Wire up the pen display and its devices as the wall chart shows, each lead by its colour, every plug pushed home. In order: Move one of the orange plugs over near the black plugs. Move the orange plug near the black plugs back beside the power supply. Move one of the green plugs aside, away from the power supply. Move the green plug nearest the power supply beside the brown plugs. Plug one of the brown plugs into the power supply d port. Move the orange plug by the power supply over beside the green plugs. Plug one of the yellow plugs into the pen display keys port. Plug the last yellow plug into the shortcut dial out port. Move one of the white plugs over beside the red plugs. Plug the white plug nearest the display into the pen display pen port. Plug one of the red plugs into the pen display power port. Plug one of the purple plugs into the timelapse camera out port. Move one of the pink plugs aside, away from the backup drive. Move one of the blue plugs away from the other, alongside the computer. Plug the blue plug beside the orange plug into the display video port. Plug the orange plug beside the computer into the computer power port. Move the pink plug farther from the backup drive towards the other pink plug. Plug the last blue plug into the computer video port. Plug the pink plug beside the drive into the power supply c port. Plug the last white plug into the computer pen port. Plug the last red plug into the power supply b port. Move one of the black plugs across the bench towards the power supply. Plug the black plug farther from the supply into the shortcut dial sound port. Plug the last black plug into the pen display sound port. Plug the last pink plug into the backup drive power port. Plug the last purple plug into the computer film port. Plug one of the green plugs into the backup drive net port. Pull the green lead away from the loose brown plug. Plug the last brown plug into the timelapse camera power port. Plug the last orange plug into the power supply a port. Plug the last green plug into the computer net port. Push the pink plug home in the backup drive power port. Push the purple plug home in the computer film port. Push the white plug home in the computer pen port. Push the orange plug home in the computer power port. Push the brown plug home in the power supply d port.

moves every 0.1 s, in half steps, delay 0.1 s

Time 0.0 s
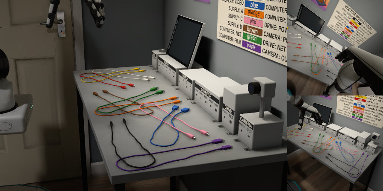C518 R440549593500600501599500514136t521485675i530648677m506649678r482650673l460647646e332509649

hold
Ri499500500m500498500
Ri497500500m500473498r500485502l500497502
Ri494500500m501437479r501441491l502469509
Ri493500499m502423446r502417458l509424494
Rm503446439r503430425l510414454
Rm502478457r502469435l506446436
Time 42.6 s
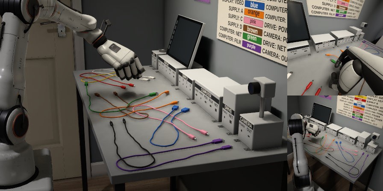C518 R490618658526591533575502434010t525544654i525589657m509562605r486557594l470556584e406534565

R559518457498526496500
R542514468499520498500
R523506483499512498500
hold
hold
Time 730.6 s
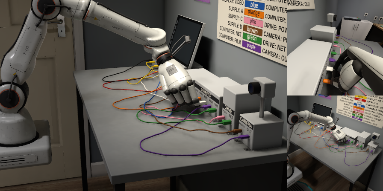C518 R546628602547588510509507401000t523553655i527577656m509563589r485560580l469560572e413536613

R513500500
hold
Ri504480488m500501500r500501499
hold
hold
R515500499
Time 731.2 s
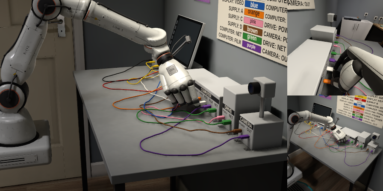C518 R546628602547588510509507401000t522553655i526577656m509564589r486561579l469560572e414536613

R517498498
R518498499
hold
hold
R509498500t505521489i504482490m500500501r500500501l501499501
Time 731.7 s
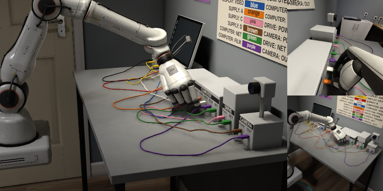C518 R546628602547588510509507401000t522553655i526577656m509564589r486561579l469560572e414536613

R500498500t504511494i502492495m500497505r500498505l501499502
R497494499t503500498i500503499m500496510r500497511l501497507
R496492497t502496499i499507500m500499514r500498508l501497511
Ri499508501
Rt501496500i499506501r500500503
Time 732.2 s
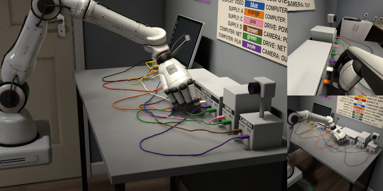C518 R546627602547588510509506401000t524550654i526583656m509561603r486558589l470556583e413535612

Rt500499500i500501500m500501502r500500503l500500502
Rr500500503
Ri500499500r500500503
hold
R498496501
hold
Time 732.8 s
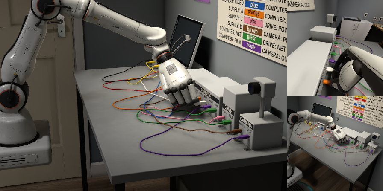C518 R546627602547588510509506401003t525549654i526584656m509562605r486557594l469556585e413535613

hold
R497498499
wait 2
R474466494498502501500t500499500i500501500
R451438493495502503500
R437442502492498507500
R443474517491494509500
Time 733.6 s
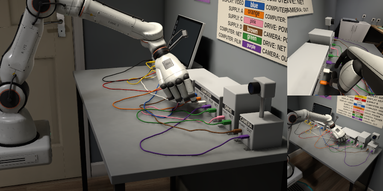C518 R539618601546589507508504400004t524548655i526585656m509562605r486557594l469556585e404532612

R481502537492490507500
R519520551496486502500
R532526546499486503500
R526516531500490500500
R513506516
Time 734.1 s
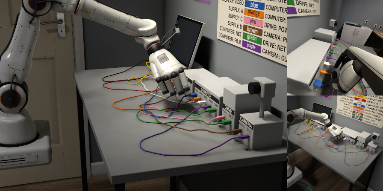C518 R538621611541591507518500402004t524548655i526585657m509562605r486557594l469556585e407533614

R502500504502498499500
R497498499
R497498499
R500502500
R507514501503500501500
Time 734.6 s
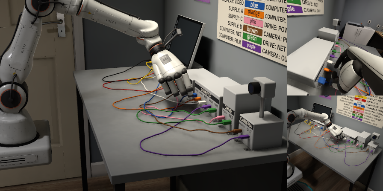C518 R539621613542591508519500402004t524548655i526585657m509562605r486557594l469556585e407533614

R514526501505498502500
R514526501507498501500
R509518500
R504510498
hold
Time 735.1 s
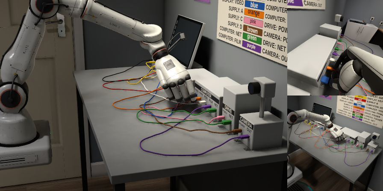C518 R542627613541591512520504402004t524548655i526585656m509562605r486557594l469556585e411535615

Ri499500500
hold
Rt500503500i500498500
Rt500505500i500495500
hold
Rt500504500i501495500
Rt500503500i501495500
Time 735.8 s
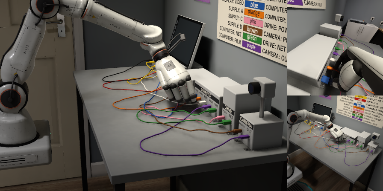C518 R543627613541590512520504402000t524552655i526581657m509562605r486557594l469556585e411535615

Rt500504500i501495500
Rt500504500i500501500
Rt500505500
Rt500505499
Rt500501499
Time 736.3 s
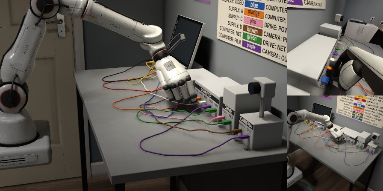C518 R542627613541590512520504402000t524556656i526580657m509562605r486557594l469556585e411535615

Rt501505497i501494498m500500499r500500499l501500499
Rt502510494i502488494m500500496r500500496l501500496
Rt502512494i502487494m500499495
R500498500t501509496i501491496m500500495r500500496l501501496
R504496503t501509495i501491495m500500495r500500496l501501496
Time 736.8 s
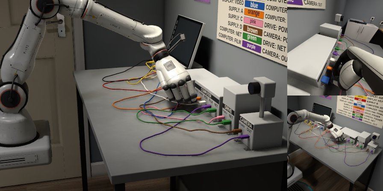C518 R542627613541590512520504402000t525558654i527577656m509561601r486557590l470556581e411535615

R509494504t502510495i502490495m500500496r500500496
Rt501508496i501492496m500500496r500501496l500501497
R506494503m500501497
Rt502509496m500501499r499502499
Rt502509495i502491495
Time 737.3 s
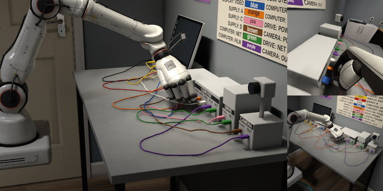C518 R543627614541591512520504402000t524558654i526577657m510562594r486558585l470558577e412535615

Rt502510495i502490495
R509494504
R510492506t502511494i502489494
R510492506
Rt502512494i502488493r500500499
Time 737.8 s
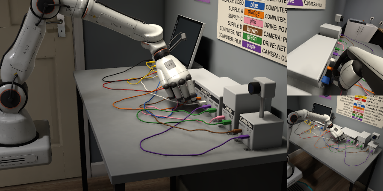C518 R543627614540591512520504402000t524558654i526578657m510563595r486559585l470558577e412535615

Rt503513493i503487493m500500499
Rl500500499
Ri503486492r500501499
R506496503t501508495i501491494m499500502r500500501l501500501
R501498502t501498498i500499498m499499508r500498504l501498506
R497494499t500492500i499505499m499499510r500496506l500499505
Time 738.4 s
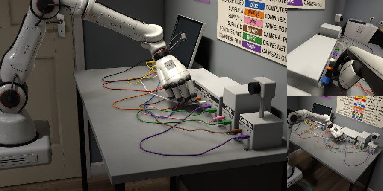C518 R543627614541591512520504402000t524558654i526578657m509562595r486559585l470557577e411535615

R496490500t501491501i499506501r500499508
Rt500492502i499506501r500501505l500500502
R497496499t500497501m500500502r500500502l501499504
Rr500500501
hold
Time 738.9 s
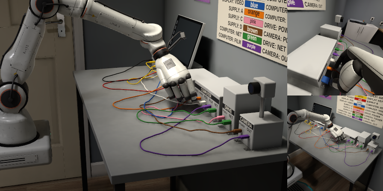C518 R542626614541590512520504402003t525549655i526584657m509561605r486557593l470556584e411534615

R495492498t500499500i500501500
R478466494
R456442490498502501500i499501500
R433442489496502500500
R425462500496502500500
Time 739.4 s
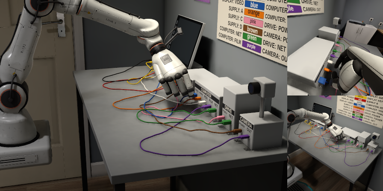C518 R536617612541590511520503402004t525548655i525585657m509561605r486557594l470555585e401531613

R447486533496502500500
R477504571
R497514590
R505516593
R516520580
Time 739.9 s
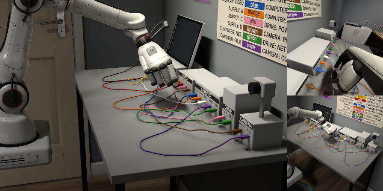C518 R527616626542591508518500402004t525548655i525586657m509561605r486557594l470555585e399531617

R524526562
R525524543
R519518531502496499500i501500500
R510508515
hold
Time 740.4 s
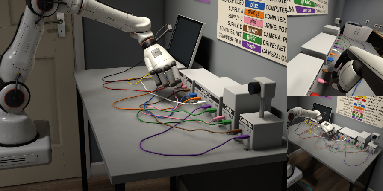C518 R532622640541591508519500402004t525548655i526586657m509561605r486557594l470555585e407534622

Ri499500500
hold
hold
hold
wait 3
R504508498511496503500
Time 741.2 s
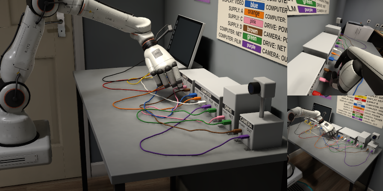C518 R533622640541591509520501402005t525548655i525586657m509561605r486557594l470555585e407534622

R509518500521492505500
R511520499525490505500
R509516500524492503500
R506512499519492501500
R504508500514494501500
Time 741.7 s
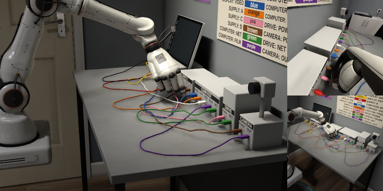C518 R535626642537589527526519405005t525548655i525586657m509561605r486557594l470555585e407534619

R502502499
hold
hold
Ri501500500
R499498498
Rt500505500i501495500
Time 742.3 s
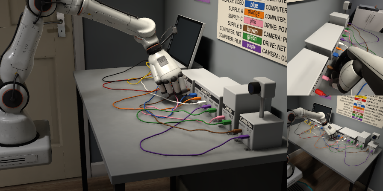C518 R536627642536588532527523407005t525548655i526586657m509561605r486557594l470555585e407534618

Ri500495500
Rt500505500i500495500
Rt500504500
Ri499500500
Rt500504500
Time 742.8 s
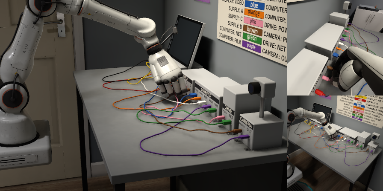C518 R536627642536588532527523407000t525555655i526581657m509561605r486557594l470555585e407534618

Rt500504500
Rt500504499
Rt500505499
hold
Rt501502498i501496498l500500499
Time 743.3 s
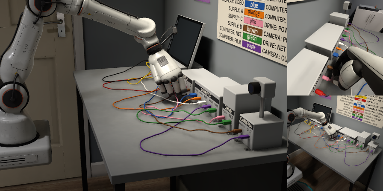C518 R536627642536588532527523407000t524559655i525582657m509561605r486557594l470555585e407534618

Rt501509495i502489495m500500496r500501497l500501497
Rt501505496i502492496m500499495r500500496l501500496
Rt501504498i501495498m500500495r500500496l501501496
Rt500502499i500497499m500501497r500501497
Rm500501498
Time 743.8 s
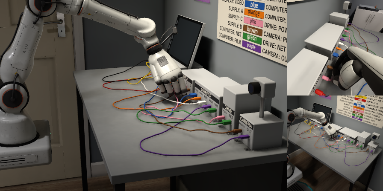C518 R536627642536588532527523407000t525559654i526580657m509562599r486558588l470557580e407534618

Rl500500499
Ri501496498r499501499
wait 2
R503498501
R508496502
R508496502
hold
